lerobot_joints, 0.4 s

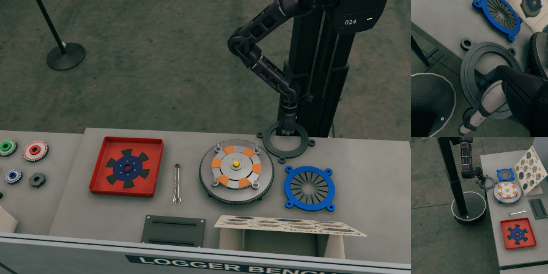R joints -25 42 -43 105 -7 -53 81, 153 -187 848, -33 16 -93, 88 -30 -37, 57, tips 13 -21 99, 17 49 105, 3 49 106, -10 49 102, -17 32 46. Torso joints 925. Base. Camera 1072 -592 2170, -58 3 -81, 16 98 -7
{"j1.pos": -24.9, "j2.pos": 42.1, "j3.pos": -42.8, "j4.pos": 105.5, "j5.pos": -6.7, "j6.pos": -52.9, "j7.pos": 80.7, "grip.pos": 71, "thumb_x.pos": 13.1, "thumb_y.pos": -20.7, "thumb_z.pos": 98.8, "index_x.pos": 17.2, "index_y.pos": 49.1, "index_z.pos": 105.0, "middle_x.pos": 3.4, "middle_y.pos": 48.9, "middle_z.pos": 105.7, "ring_x.pos": -10.3, "ring_y.pos": 49.0, "ring_z.pos": 102.2, "little_x.pos": -17.1, "little_y.pos": 32.1, "little_z.pos": 45.7, "t1.pos": 925.4, "forward.pos": 0.0, "left.pos": 0.0, "turn_left.pos": 0.0}

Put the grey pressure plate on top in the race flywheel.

{"j1.pos": -19.5, "j2.pos": 43.4, "j3.pos": -45.7, "j4.pos": 102.8, "j5.pos": 8.5, "j6.pos": -54.2, "j7.pos": 74.2, "grip.pos": 71, "thumb_x.pos": 12.7, "thumb_y.pos": -20.7, "thumb_z.pos": 99.0, "index_x.pos": 17.2, "index_y.pos": 49.3, "index_z.pos": 105.1, "middle_x.pos": 3.2, "middle_y.pos": 48.6, "middle_z.pos": 105.3, "ring_x.pos": -10.3, "ring_y.pos": 49.0, "ring_z.pos": 102.2, "little_x.pos": -17.1, "little_y.pos": 32.1, "little_z.pos": 45.6, "t1.pos": 925.4, "forward.pos": 0.0, "left.pos": -0.1, "turn_left.pos": 0.0}
